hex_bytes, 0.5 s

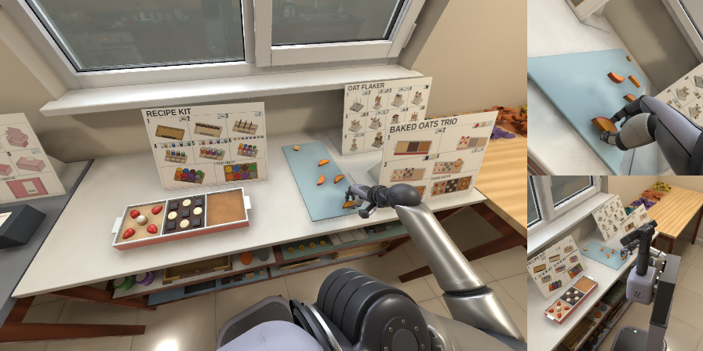R 310 544 338, -1 100 0, -24 0 97, 7, tips 12 26 105, 12 55 106, 5 36 62, -8 34 56. Base. Head -26 49. Camera 568, 0 76 65, 100 0 0

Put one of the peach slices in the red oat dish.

95F8CD56F8217F0801FFF8048567E68057B57F17FC8007B28008007D4800800800800800
